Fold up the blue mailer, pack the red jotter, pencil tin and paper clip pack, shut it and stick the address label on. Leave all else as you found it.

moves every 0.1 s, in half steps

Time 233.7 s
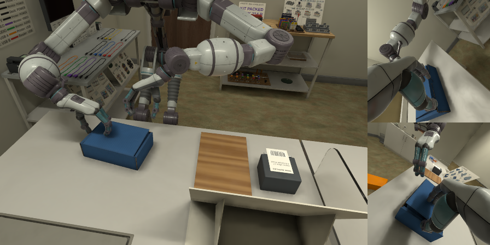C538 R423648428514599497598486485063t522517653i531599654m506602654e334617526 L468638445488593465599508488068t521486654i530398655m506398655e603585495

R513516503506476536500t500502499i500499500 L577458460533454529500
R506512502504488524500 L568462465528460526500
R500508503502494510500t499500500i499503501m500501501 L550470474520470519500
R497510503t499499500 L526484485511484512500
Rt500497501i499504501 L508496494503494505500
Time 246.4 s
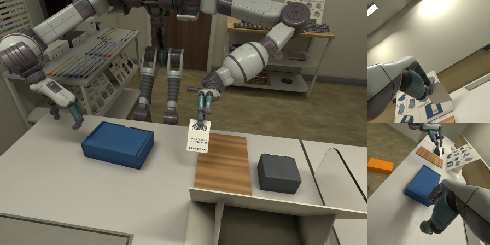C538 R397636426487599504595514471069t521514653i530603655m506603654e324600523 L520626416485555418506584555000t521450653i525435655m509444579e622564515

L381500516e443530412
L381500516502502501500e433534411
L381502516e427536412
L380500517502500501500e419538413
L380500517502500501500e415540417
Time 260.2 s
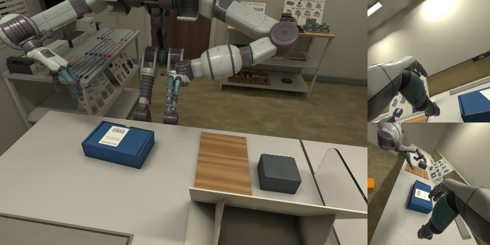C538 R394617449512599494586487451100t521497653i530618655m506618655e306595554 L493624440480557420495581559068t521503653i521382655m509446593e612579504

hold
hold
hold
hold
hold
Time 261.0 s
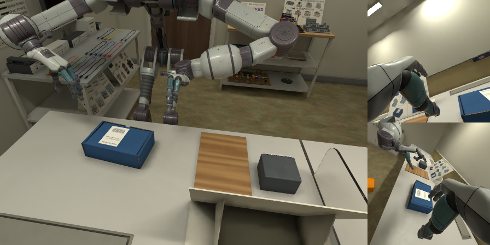C538 R394617449512599494586487451100t521497653i530618655m506618655e306595554 L493624440480557420495581559068t521503653i521382655m509446593e611579504

done
